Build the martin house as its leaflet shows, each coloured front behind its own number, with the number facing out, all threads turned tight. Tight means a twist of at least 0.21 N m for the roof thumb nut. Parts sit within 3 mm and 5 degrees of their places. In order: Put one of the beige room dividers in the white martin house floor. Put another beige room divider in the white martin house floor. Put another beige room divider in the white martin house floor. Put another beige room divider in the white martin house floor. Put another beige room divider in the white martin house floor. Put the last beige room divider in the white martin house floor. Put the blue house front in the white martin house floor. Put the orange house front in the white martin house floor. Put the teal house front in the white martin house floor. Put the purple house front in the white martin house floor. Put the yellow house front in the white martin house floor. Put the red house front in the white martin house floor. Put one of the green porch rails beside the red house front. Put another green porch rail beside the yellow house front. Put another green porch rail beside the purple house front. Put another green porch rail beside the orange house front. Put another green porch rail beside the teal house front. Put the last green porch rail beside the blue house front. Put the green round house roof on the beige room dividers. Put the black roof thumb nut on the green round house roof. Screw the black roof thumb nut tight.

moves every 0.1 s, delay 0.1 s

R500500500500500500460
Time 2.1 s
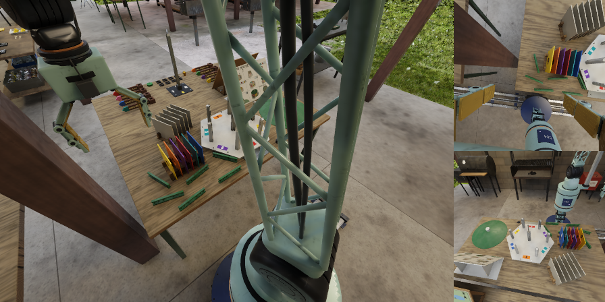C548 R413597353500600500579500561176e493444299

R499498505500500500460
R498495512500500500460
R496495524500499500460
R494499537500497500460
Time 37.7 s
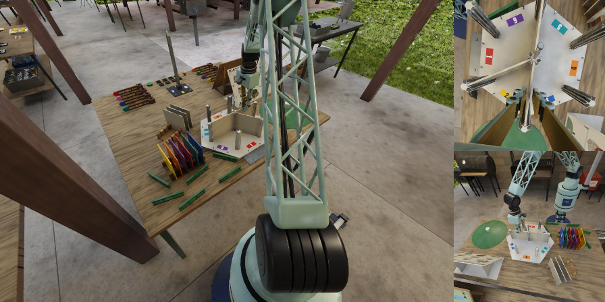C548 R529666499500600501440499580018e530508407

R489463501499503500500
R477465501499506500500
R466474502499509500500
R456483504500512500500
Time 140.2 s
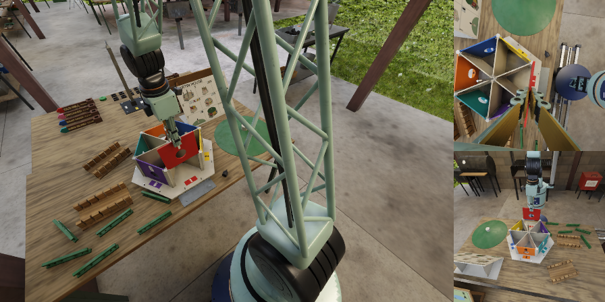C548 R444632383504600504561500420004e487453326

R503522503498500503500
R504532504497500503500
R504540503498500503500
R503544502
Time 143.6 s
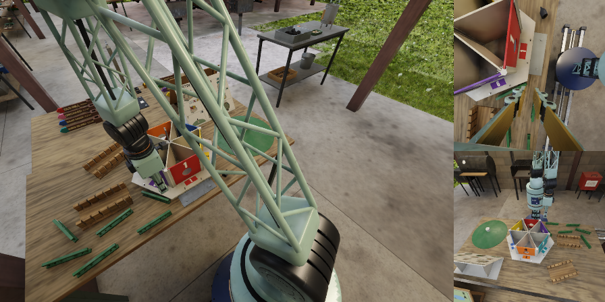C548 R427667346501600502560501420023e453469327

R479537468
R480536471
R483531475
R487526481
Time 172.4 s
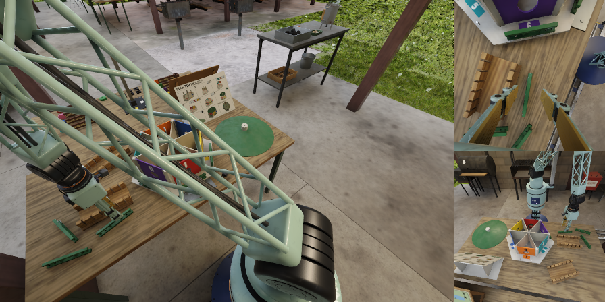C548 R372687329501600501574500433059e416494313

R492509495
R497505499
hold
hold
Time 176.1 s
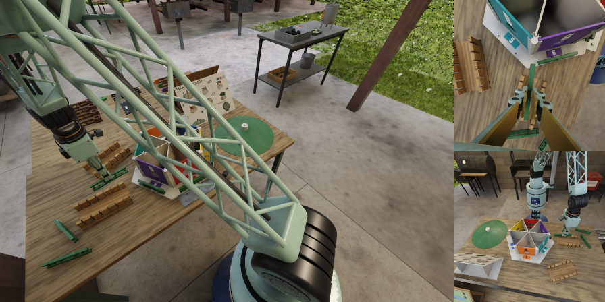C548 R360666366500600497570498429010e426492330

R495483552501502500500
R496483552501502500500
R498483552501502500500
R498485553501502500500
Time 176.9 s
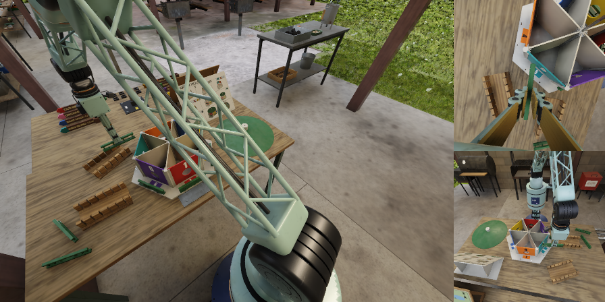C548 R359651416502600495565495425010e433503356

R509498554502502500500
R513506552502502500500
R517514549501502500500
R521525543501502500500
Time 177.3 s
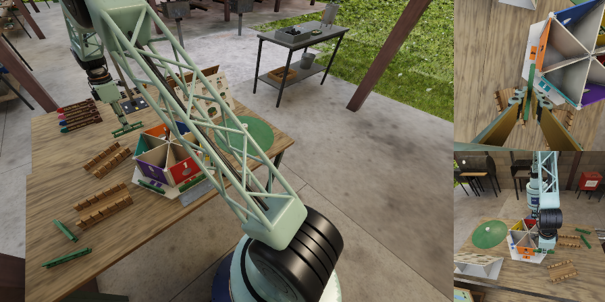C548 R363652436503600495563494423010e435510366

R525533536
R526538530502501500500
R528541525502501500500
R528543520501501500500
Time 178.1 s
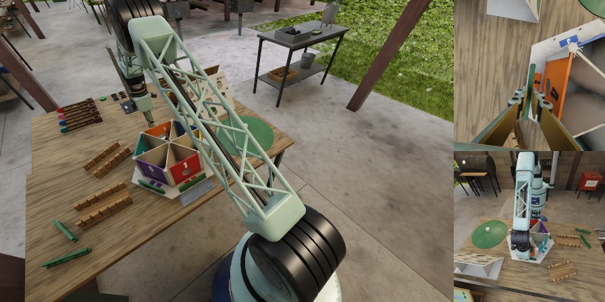C548 R385682458502600494561494421010e442529387

R509513504
R505507503
hold
R500500500
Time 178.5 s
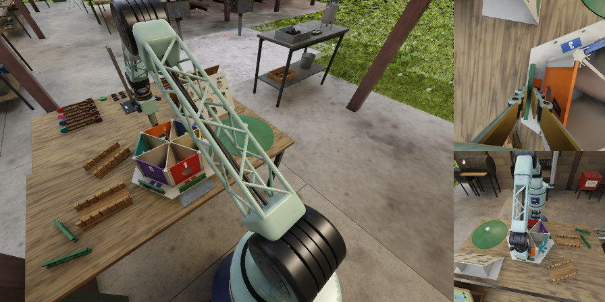C548 R388687460503600495561494421010e443532390

R500500500
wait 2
R500501500
R499502500500501500500
R499504500
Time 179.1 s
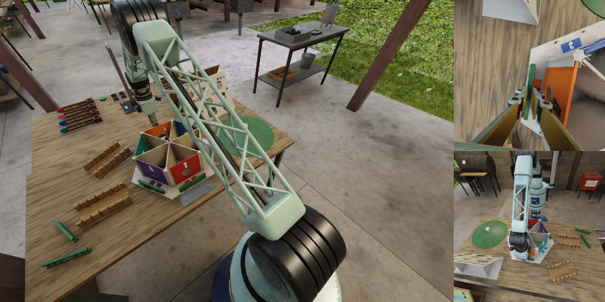C548 R388687460503600495561494421010e443532390

R500505500
R500508500
R500510500
R500510500
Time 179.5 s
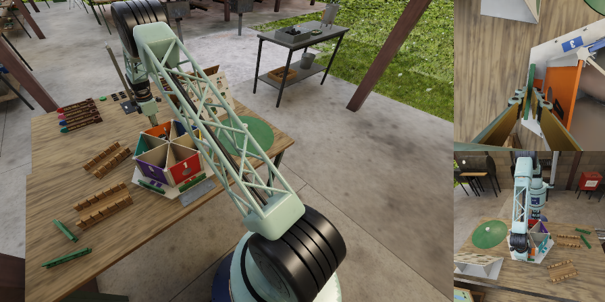C548 R388690460503600495560494420010e442533390

R501508500
R500504500
R500501500
hold
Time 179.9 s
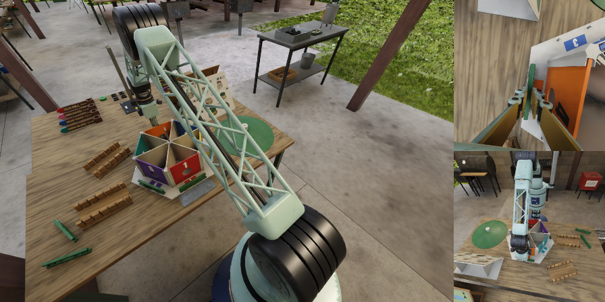C548 R388693460503600495560494420010e442535391

hold
R500501500500500500510
R500501500500500500509
hold
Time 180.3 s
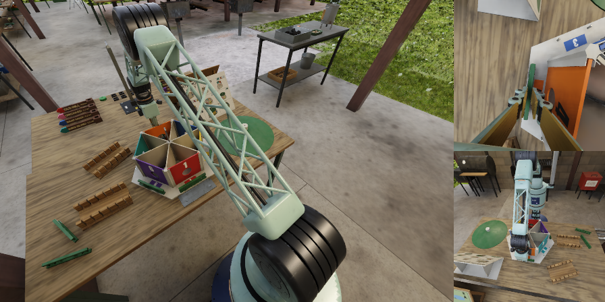C548 R388693460503600495560495420010e442535391

hold
hold
hold
R499495500500500500503
R499486500
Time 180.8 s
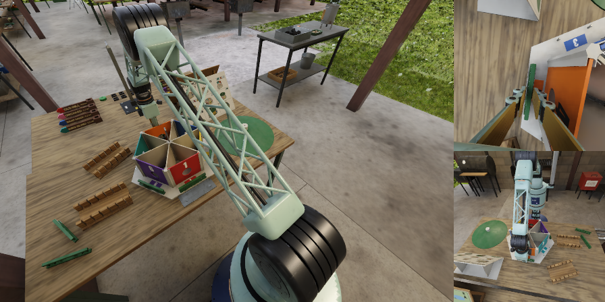C548 R388693460503600495560494420020e442535391

R493478499
R483474497
R470475492
R460480485500501500500
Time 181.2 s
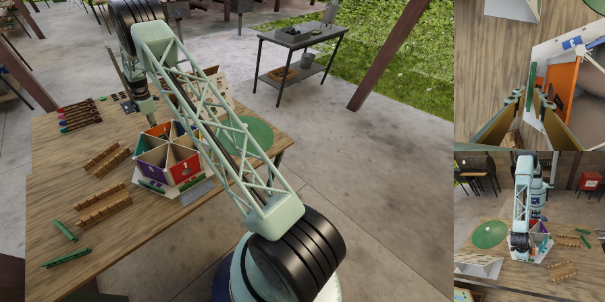C548 R384685460502600495560495420023e441531388

R455488476501502500500
R457494468501502500500
R462497462500502500500
R467501458500502501500
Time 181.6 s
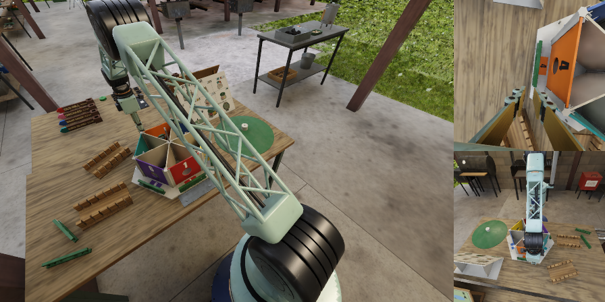C548 R366678450503600496558495419023e432531380

R472503454500502501500
R476503452500502501500
R480504451500502501500
R484505449499503501500
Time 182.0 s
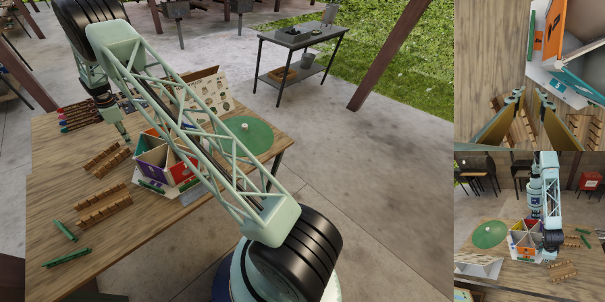C548 R353679430502600497556496417023e424527369

R486504448499503501500
R488505448499503500500
R490504448499502500500
R491504448499502501500
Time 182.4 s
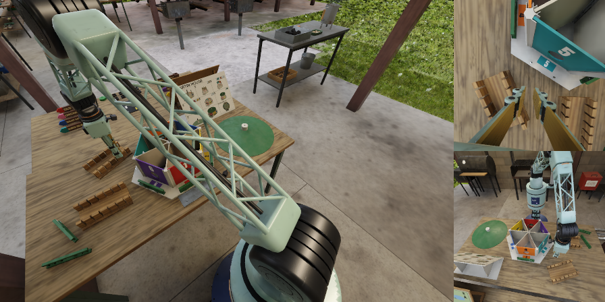C548 R347682407502600498552497414023e418520356

R493505447499503500500
R494504447499503500500
R495504447499503500500
R496504447499503500500
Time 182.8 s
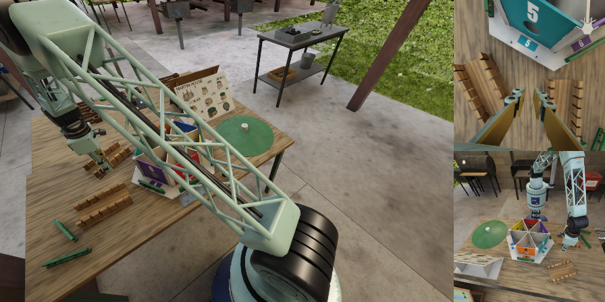C548 R343684384501600499548499412023e414514343

R496503446499502500500
R496503447499502500500
R497502447499503500500
R497502447499503500500
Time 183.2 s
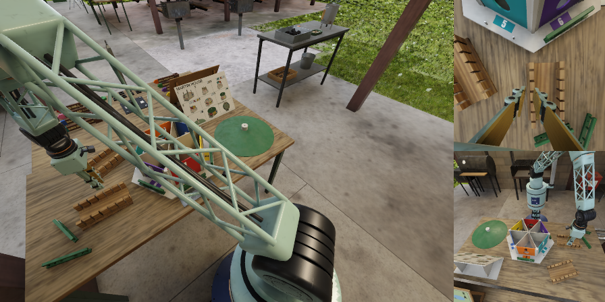C548 R341685360500600500545500411023e410510329

R496502446499502500500
R496502446499502499500
R496502447499502499500
R496502447499502500500
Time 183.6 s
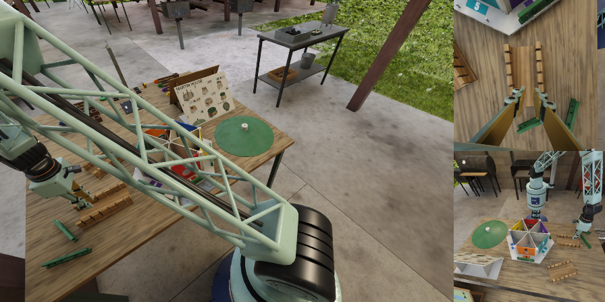C548 R340686336500600500541500409023e406506314

R496501447499502500500
R494501446499502500500
R492502448
R492504450499501500500
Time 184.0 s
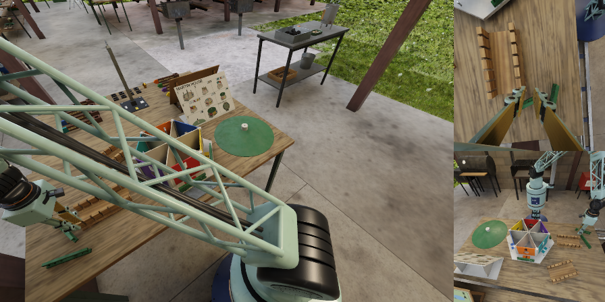C548 R338687313500600501538501407023e403505299

R493506456
R493508464498501500500
R495509475
R497507485
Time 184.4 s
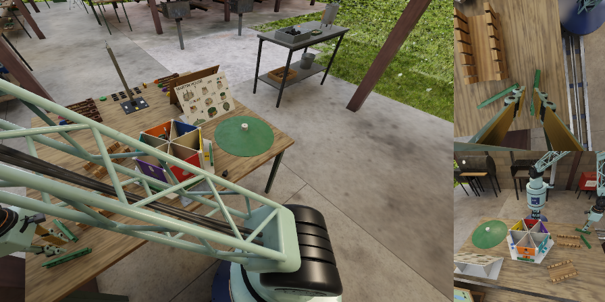C548 R334689293500600501536501407023e400507286

R499504493
R499502498
R500501499
hold
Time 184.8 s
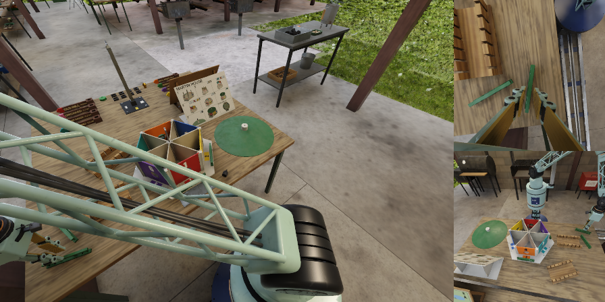C548 R334691289500600500536500407023e399509283

hold
hold
R500507500
R501514499
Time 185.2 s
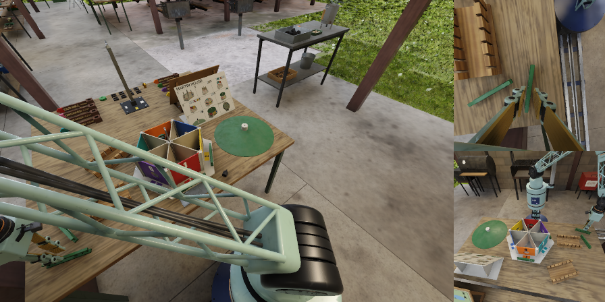C548 R334692289500600500536500407023e399508284

R501519499
R501518500
R500515500
R500509500
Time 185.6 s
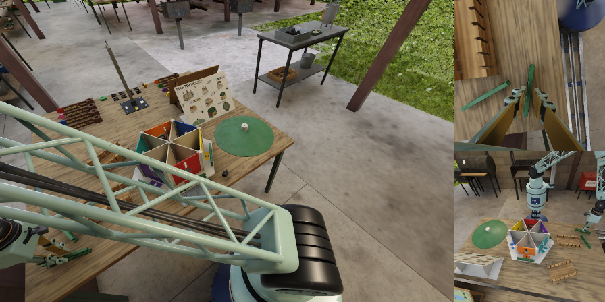C548 R334699288500600500536500407023e395513284

R500503500
hold
hold
R500500500500499501477
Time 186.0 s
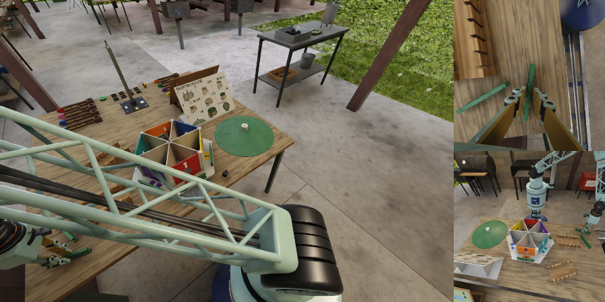C548 R334701288500600500536500407023e394515284

hold
R500500500500500500500
hold
hold
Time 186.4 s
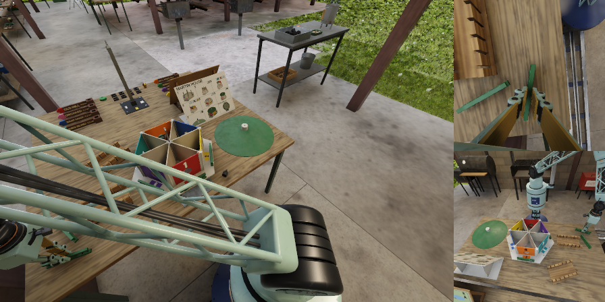C548 R334701288499600500537500407011e394515284

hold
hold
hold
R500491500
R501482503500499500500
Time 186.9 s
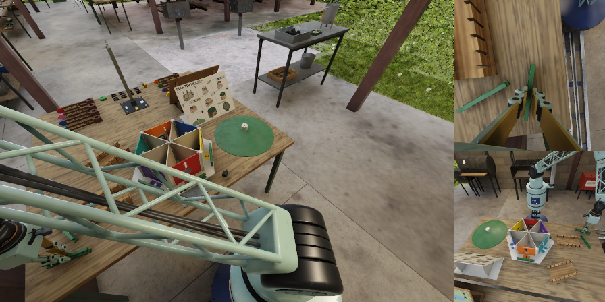C548 R334701288499600500537500407010e395515284

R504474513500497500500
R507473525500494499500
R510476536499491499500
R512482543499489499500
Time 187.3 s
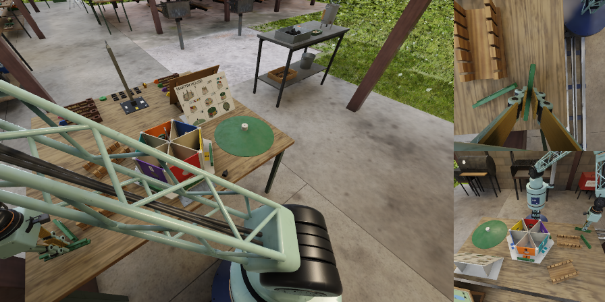C548 R336690296499600500543500410012e400507287

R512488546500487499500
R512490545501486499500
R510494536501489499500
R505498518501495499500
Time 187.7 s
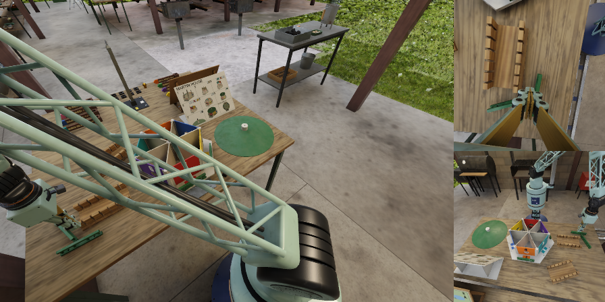C548 R341684315499600498560499420000e406502301

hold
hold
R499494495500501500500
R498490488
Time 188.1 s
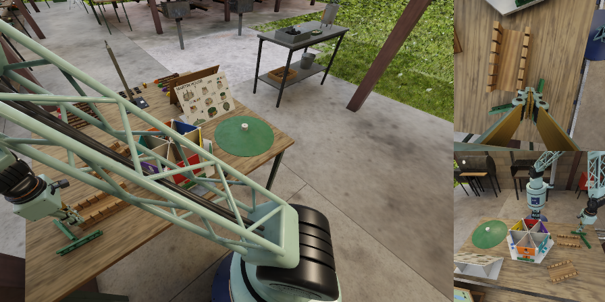C548 R342684318500600499562499422000e407502303

R497497478501504500500
R495510471501506500500
R495519473501505499500
R497521479501503499523
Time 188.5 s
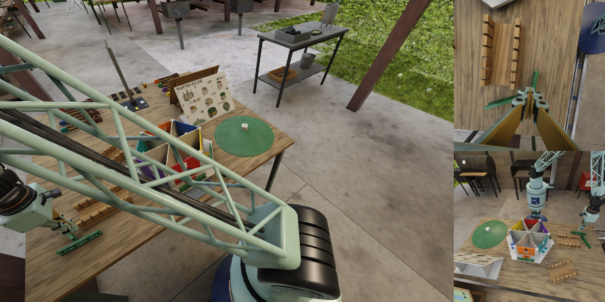C548 R341685308500600499557500418000e406501298

R498518487500502500500
R498511494
R499504498
hold
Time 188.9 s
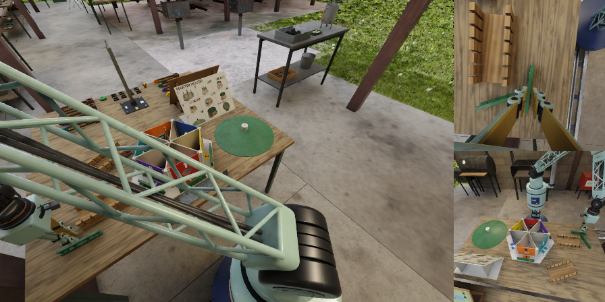C548 R339691303500600500555500417020e401507293

hold
hold
hold
R502507501
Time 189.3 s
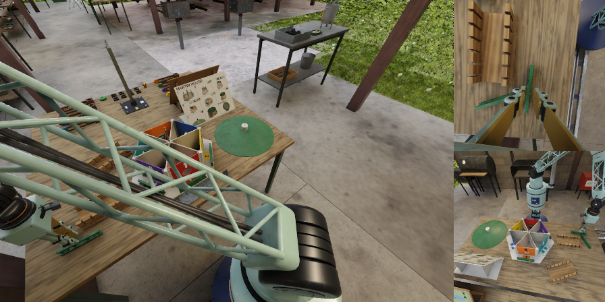C548 R340691303500600500555500417023e401507293

R503514503
R502519503
R501519501
R500515500
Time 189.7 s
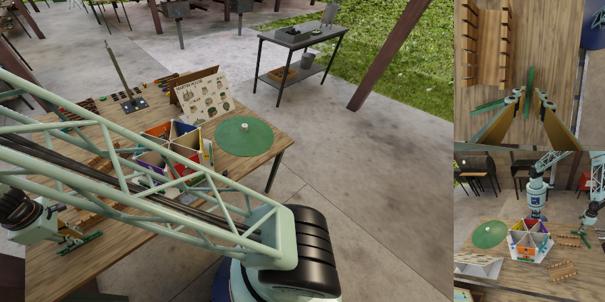C548 R340698304500600500555499416023e399510294

R500510500
hold
hold
hold
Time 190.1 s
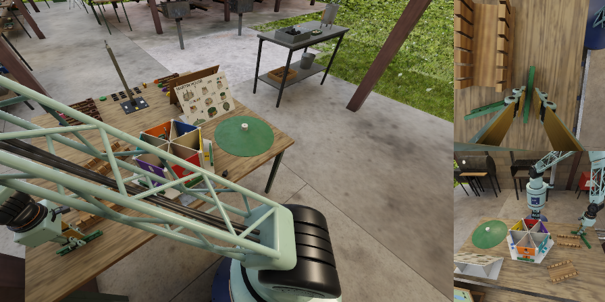C548 R340701304500600500555500417023e397514295

R500500500500500501477
hold
hold
hold
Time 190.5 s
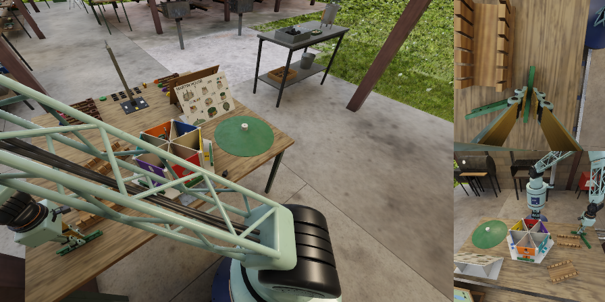C548 R340701304499600500555500417011e397513295

hold
hold
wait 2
R500491500
R501481501500499500500
